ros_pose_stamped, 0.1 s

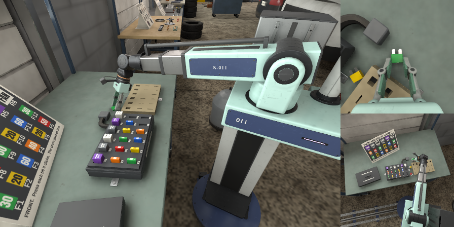R 115 -659 19, 38 -20 -90, -48 -88 0, 28. Base. Camera 646 -88 537, -71 -35 -62, -44 90 0
pose: {position: {x: 0.1155, y: -0.6586, z: 0.0188}, orientation: {x: 0.946, y: -0.239, z: 0.212, w: 0.054}}
gripper: {position: 0.0284}
base: {forward: 0.0000, left: 0.0000, turn_left: 0.000}

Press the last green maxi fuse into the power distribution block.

pose: {position: {x: 0.1156, y: -0.6596, z: 0.0163}, orientation: {x: 0.946, y: -0.240, z: 0.211, w: 0.055}}
gripper: {position: 0.0254}
base: {forward: 0.0002, left: 0.0001, turn_left: 0.000}
